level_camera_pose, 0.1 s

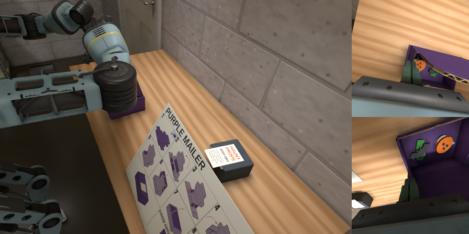R -176 498 761, 28 95 16, -45 -1 89, 2. L -278 497 953, 33 93 18, 49 0 -87, 2. Base. Camera 677, 4 67 74, 100 -6 0
R456624440528595516455499589002 L430624488533593518549500413002 B500500500

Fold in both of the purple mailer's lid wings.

R451630438548584525459496591000 L426631486551581528552497415000
